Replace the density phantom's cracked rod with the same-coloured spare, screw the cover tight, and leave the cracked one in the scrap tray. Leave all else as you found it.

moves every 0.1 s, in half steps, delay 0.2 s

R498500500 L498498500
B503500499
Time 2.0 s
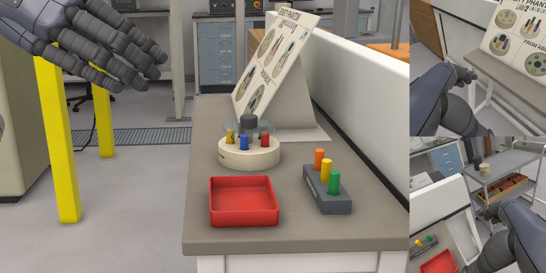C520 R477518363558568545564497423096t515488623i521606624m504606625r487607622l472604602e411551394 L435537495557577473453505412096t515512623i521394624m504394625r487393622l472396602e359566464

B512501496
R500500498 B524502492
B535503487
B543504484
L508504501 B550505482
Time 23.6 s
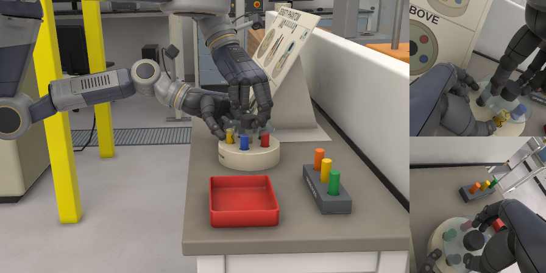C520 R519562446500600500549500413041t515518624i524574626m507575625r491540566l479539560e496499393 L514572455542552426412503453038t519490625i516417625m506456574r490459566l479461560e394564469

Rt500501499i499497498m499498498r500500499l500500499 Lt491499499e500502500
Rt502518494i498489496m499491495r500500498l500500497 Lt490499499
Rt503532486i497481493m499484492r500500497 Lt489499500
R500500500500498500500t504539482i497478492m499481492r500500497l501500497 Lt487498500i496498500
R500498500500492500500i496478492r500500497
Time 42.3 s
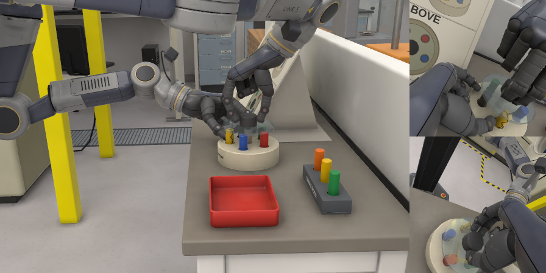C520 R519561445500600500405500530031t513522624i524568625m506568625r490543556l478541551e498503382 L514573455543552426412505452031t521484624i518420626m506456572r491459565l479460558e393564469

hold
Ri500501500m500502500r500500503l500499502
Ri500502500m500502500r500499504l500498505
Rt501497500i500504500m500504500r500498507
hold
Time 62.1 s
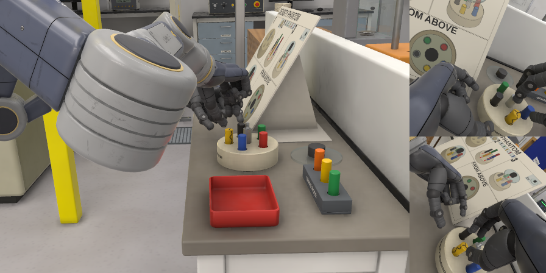C520 R509561445526594523551467579022t515528624i524565625m506565625r490540566l479539559e482523333 L508569463541553426412503453038t515489625i515417626m506456574r490460566l479461559e391564466

R498524500e496506502
R498522500e494510502
R498514500e494510500
R498504500500500502500e498504500
Re502498502
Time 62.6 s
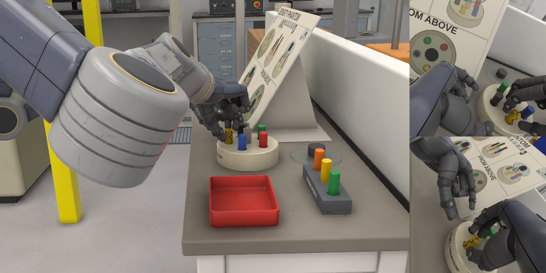C520 R509568445526594522551467580022t515528624i524565625m506565625r490540566l479539559e480527334 L508569463542553426412503453038t515489625i515417626m506456574r490460566l479461559e391563466

Rt500504500i500496500m500497500
Ri500495500m500496500
Rt500504500i500495500m500496500
Rt500503500i500495500m500496500
Rt500503500i500495500m500496500
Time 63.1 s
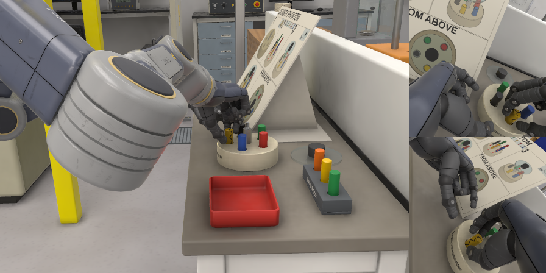C520 R509569445525594522551468580017t515531624i524562625m506563625r490540566l479539559e480527334 L508569463542553426412503453038t515489625i515417626m506456574r490460566l479461559e391563466

Rt500501500i500499500m500499500
Rt500505499i499499499m500498499r500500499l500500499
Rt501510497i499497498m500496498r500500497l501500497
Rt501511496i499496498m500495497
Rt501509497i499496499m500495498r500500497l501501497
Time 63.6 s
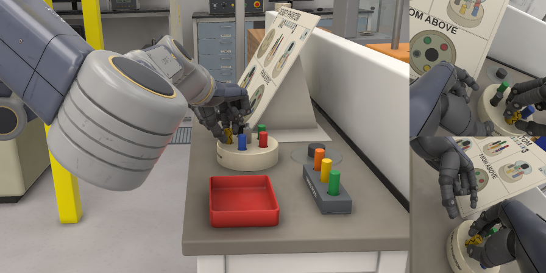C520 R509569445525594522551468580011t515533624i524558625m506560625r490540566l478539559e480527334 L508569463542553426412503453038t515489625i515417626m506456574r490460566l479461559e391563466

Rt500508498r500500497
Rl500500498
Rr500500497l500500498
R498496500
R498480500r500501497l500501498
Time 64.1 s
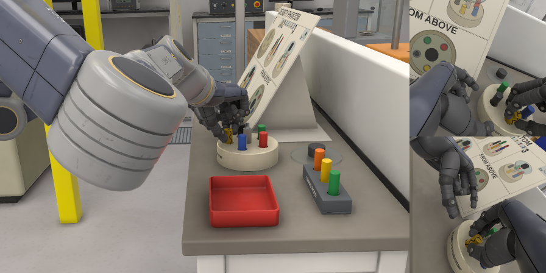C520 R508569445525594522551468580009t515534624i523557625m507560625r490540561l479540555e480527334 L508569463542553426412503453038t515489625i515417626m506456574r490460566l479461559e391563466

R498462500
R498454500
R498450500i500497499m499495498r500501498l500501499
R500442492498504498500
R500436482498508498500e514462494
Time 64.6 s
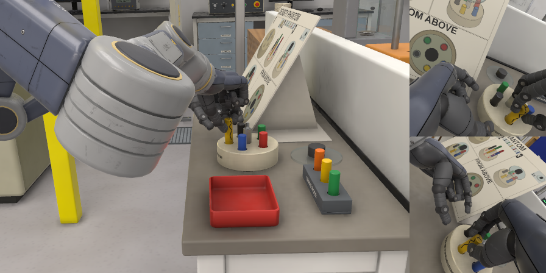C520 R508562445525594523551468580009t515534624i523557625m507560625r490541557l478541552e482523333 L508569463542553426412503453038t515489625i515417626m506456574r490460566l479461559e391563466

R503456458494518496500t500509497i499496499m500494498r499502499l500501499e502474484
R505484434490528492500e486496476
R507498424488534490500e480508476
R507500424488534492500t500511497e480510478
R507500426488534492500t501513496i499496498m500493497e482510482
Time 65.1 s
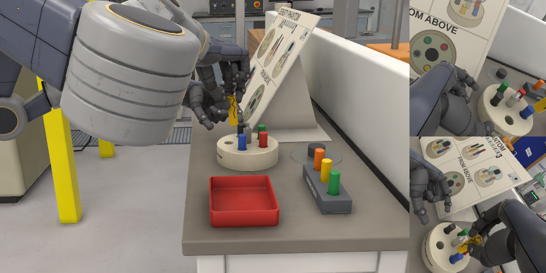C520 R510551436530594515560469574009t515534624i523556625m506559625r490543556l478542551e483517330 L508569463541553426412503453038t515489625i515417626m506456574r490460566l479461559e391564466

R507502426488534492500e484506484
R509502424488534492500e486502486
R509500424488534492500e488500486
R507502424488534492500t500513496e488502490
R509508426488534492500e488504490
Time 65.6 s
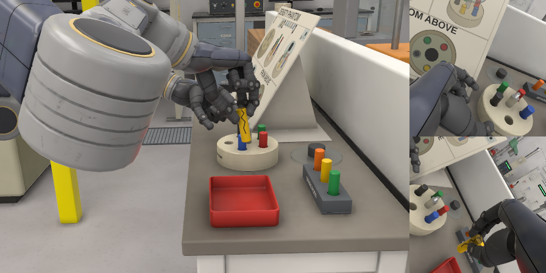C520 R513551414539592494578470555008t515535624i523556625m506559625r490543555l478542551e478519324 L508569463541553426412503453038t515489625i515417626m506456574r490460566l479461559e391563466

R507526436488530492500e486510490
R505542450490524494500e484516492
R502548472t500511496i500497499e484516496
R500544490t500508498i500498500m500494498e488512498
R496528500e496506502
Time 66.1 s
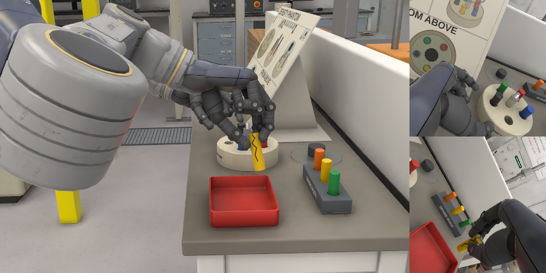C520 R515555397541588475588469535008t515535624i523556625m506559625r490543555l478542551e473521321 L508569463542553426412503453038t515489625i515417626m506456574r490460566l479461559e391563466

R496510502500500500500t500509497
Rm499494497
hold
R498500500
R498514500
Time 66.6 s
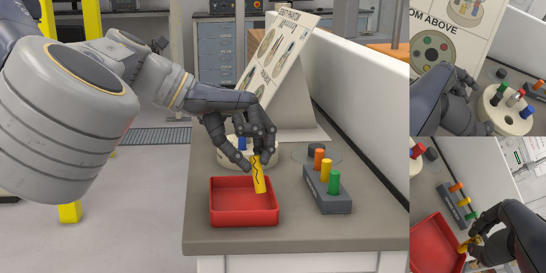C520 R516562394540587473589469533009t515534624i524557625m507559626r490543555l478542551e472523321 L508569463542553426412503453038t515489625i515417626m506456574r490460566l479461559e391564466

R496528502502500498500
R494534504
R494532508
R494524518
R492518528
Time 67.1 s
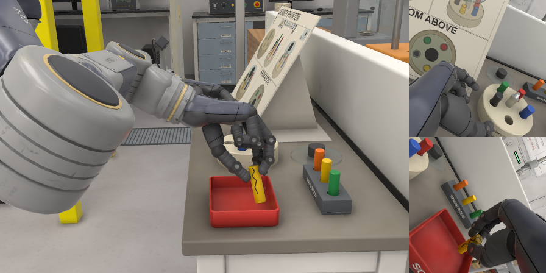C520 R515568395541587474589468532008t515534624i524557625m506559625r490543555l478542551e471525321 L508569463541553426412503453038t515489625i515417626m506456574r490460566l479461559e391564466

R492518528
R492524524
R492530518e508514520
R494530512t499506498m500496498
R498520504t500502500i500499500m500498500
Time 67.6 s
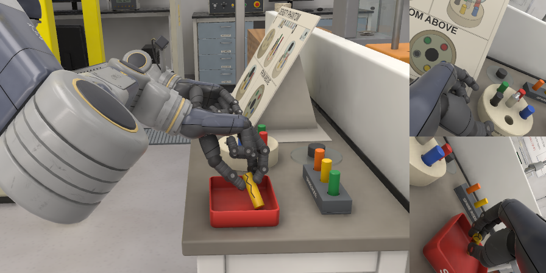C520 R514574401541587474589468532008t515535624i524557625m506559625r490543555l478542551e472530327 L508569463542553426412503453038t515489625i515417626m506456574r490460566l479461559e391563466

R498508502t500499500i500501500m500500501
Rt500499500i500502500m500501500
Rt501497500i500503500m500503500
Rt501496500i500504500m500504499
Rt501495500
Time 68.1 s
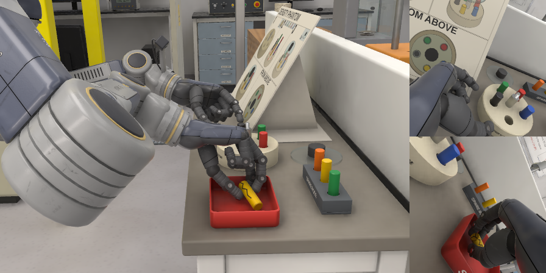C520 R513578402541587474589468532011t514534624i524558626m506561626r490543555l478542551e473532329 L508569463542553426412503453038t515489625i515417626m506456574r490460566l479461559e391564466

Ri500502500m500501500
Rt501495501
Rt501495501m500499500
hold
Rt501495501
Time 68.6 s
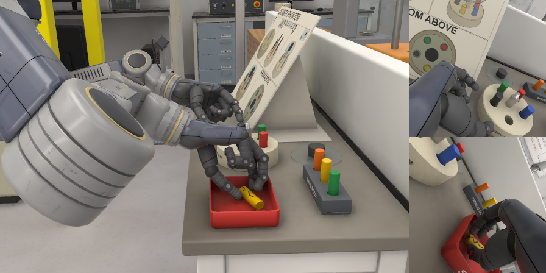C520 R513578402541587474589468532017t514531623i524562626m506565625r490543555l478542551e473532329 L508569463542553426412503453038t515489625i515417626m506456574r490460566l479461559e391564466

hold
hold
Rt502495501
hold
hold
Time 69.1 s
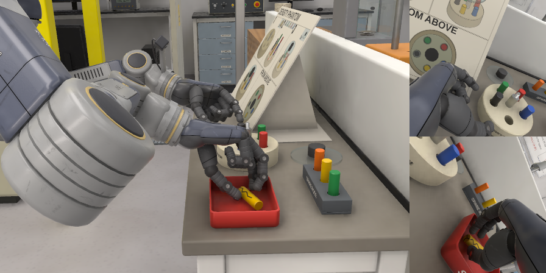C520 R513578403541587474589468532018t514530623i524562626m506564625r490543555l478542551e473532329 L508569463542553426412503453038t515489625i515417626m506456574r490460566l479461559e391564466

Rt502495501
R498496500
R498480500
R502460500500498502500
R512446500502492506500t499502500i500503500m500501500r500498504l501498502
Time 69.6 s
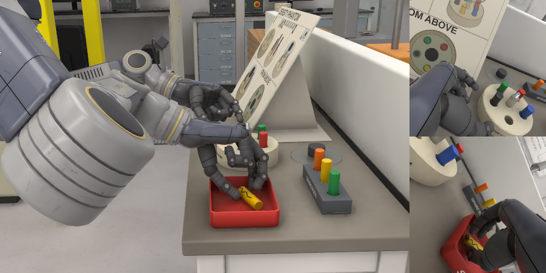C520 R513577402541587474589468532021t516527624i524562626m506564625r490543555l478542551e473532329 L508569463542553426412503453038t515489625i515417626m506456574r490460566l479461559e391564466

R524442500504486512500r500499503l500499503
R534444501504482518500t499503500r500498506l500499504e509444468
R542450503506478520500r500499504l500499503
R550464503506476522500m501500500l501498504
R552478503508474522500r500500502l501499504
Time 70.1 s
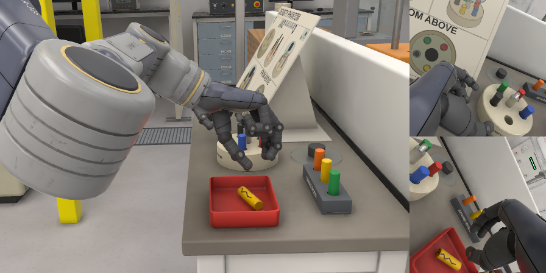C520 R519563403534592480588477542022t515528624i524565626m506565625r490541561l478541554e475523324 L508569463542553426412503453038t515489625i515417626m506456574r490460566l479461559e391564466

R554490505508474522500r500500502l501499503
R554496505508476522500r500500502e512452492
R554500505508476522500r500500502e518452502
R554502505508476522500l500500501
R552500505508478520500
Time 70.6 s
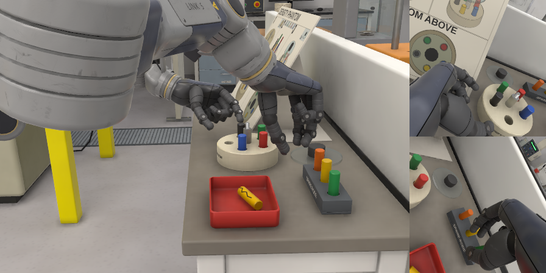C520 R534560405517598492579491561022t515529624i524565626m507565625r490541564l479539559e477509319 L508569463542553426412503453038t515489625i515417626m506456574r490460566l479461559e391563466

R544500505506482516500r500499501
R534500503506486512500
R522500502504488510500e514498516
R510500502e508500510
Re504498504
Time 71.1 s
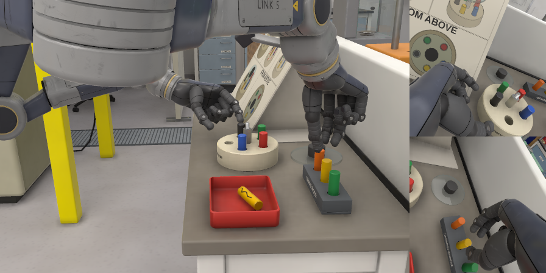C520 R545560406502600499569499572022t515529624i524565626m507565625r490540566l478539560e482504323 L508569463542553426412503453038t515489625i515417626m506456574r490460566l479461559e391563466

hold
hold
hold
R496502500
R496514500
R494526500
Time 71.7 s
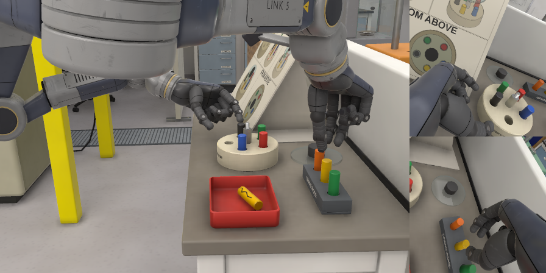C520 R547560406500600500567500574022t515529624i524565626m507565625r490540566l478539560e483503324 L508569463542553426412503453038t515489625i515417626m506456574r490460566l479461559e391564466

R494528500
R496526500
R498524502
R498522502500498500500
hold
